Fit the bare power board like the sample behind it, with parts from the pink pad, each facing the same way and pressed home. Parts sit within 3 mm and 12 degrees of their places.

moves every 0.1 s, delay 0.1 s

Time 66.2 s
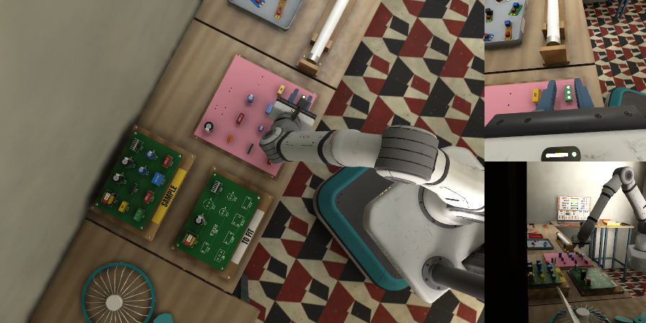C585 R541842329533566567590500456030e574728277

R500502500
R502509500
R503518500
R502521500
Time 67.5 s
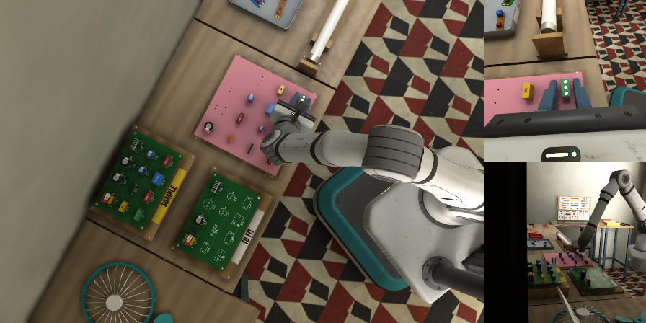C585 R541851329533566567590500456021e569733278

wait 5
R499501500
hold
hold
hold
R500495500
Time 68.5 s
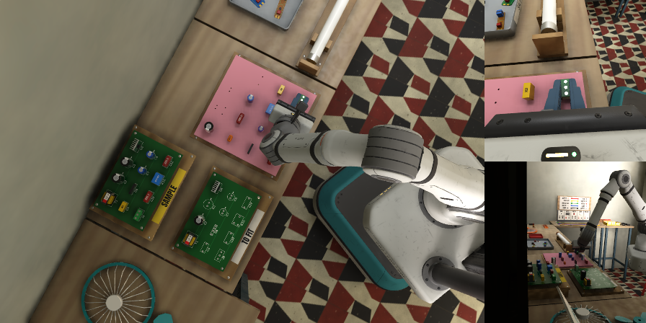C585 R541851329534566567590500456013e569733278

R500487499
R498473494500502500500
R494465486500506500500
R487471471499517501500
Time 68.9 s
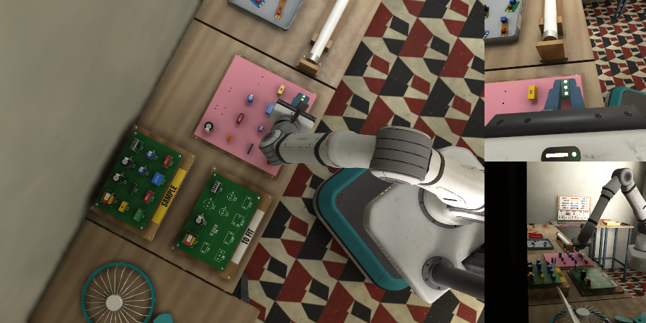C585 R541845328534566567589500455013e572730277

R482484456497528503500
R477496446494536505500
R476502443493539509500
R475505443492542513500
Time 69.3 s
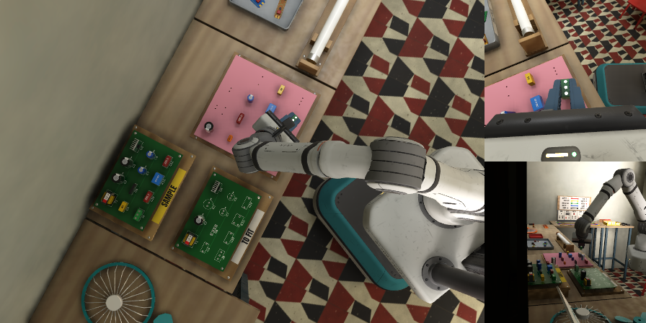C585 R533837309553571545564501423013e570731272

R474505444492545517500
R474505446494547519500
R473504449498549518500
R474503451500550514500
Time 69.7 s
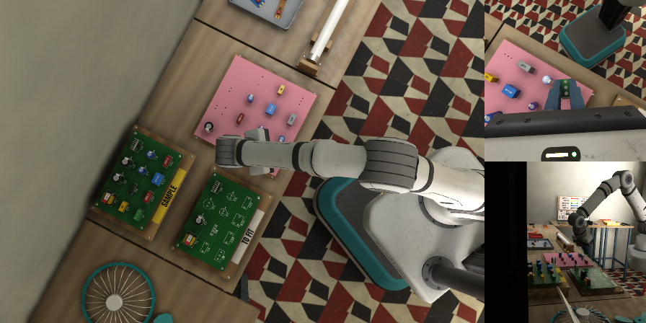C585 R523839287551586504507501400013e568733272

R473503453501551509500
R474502453499552502500
R475501452496552497500
R474501451491550493500
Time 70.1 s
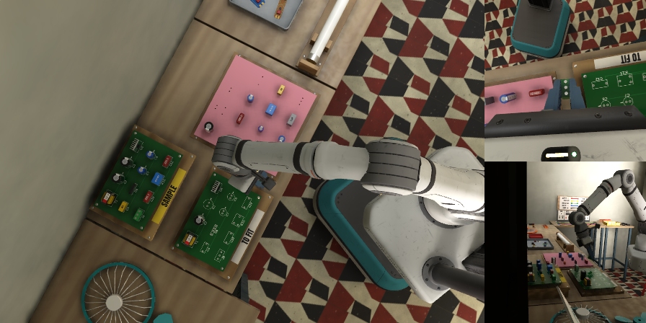C585 R514840269536590478448500415013e568733272

R474500450487549492500
R471500449483548493500
R469499448481547495500
R466498447483544498500
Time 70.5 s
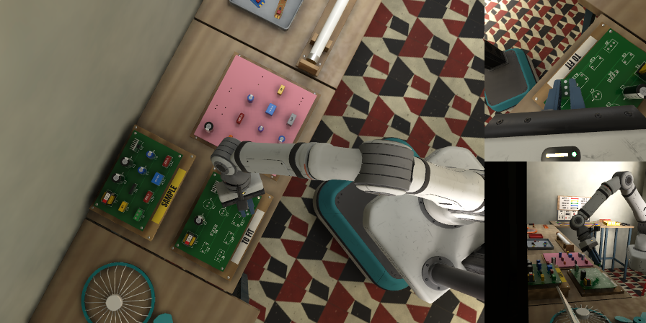C585 R502839246515579440403499475013e566735271

R465499448486541500500
R466500449490538502500
R468503454494533502500
R478512468498523501500
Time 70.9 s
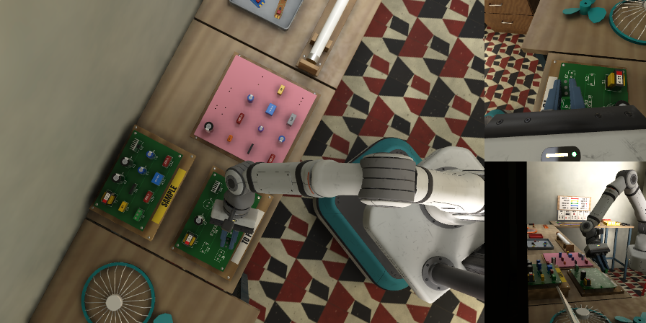C585 R489839225478566429404499529013e567733266

R488520483499513500500
R496518494
R499510498
hold
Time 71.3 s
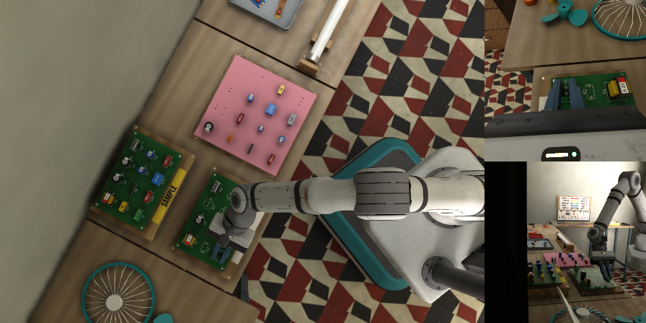C585 R484845218466565432410500544013e565735259

hold
hold
R500503501
R501505502
R500507501
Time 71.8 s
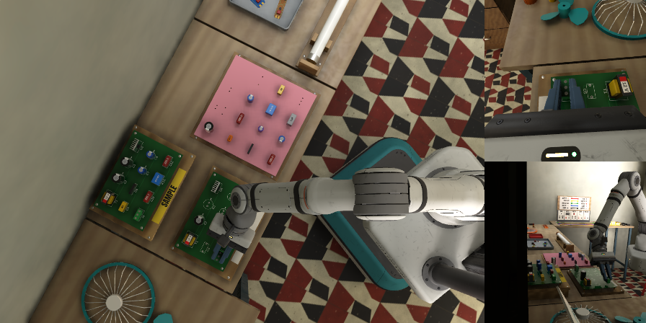C585 R484846218466565432410500544013e565736259

R500506500
R500508499
R499509499
R499513498
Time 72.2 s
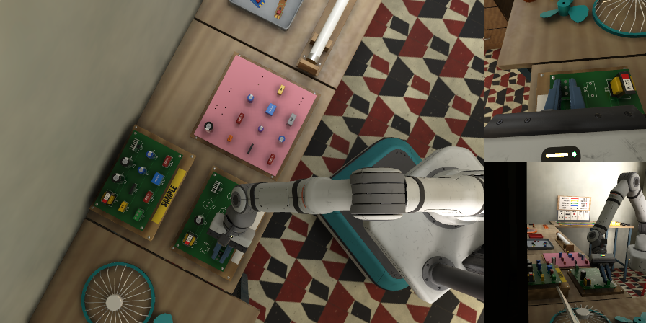C585 R485847218466565432410499544013e563737259

R498515497
R497516497
R497515497
R498511498
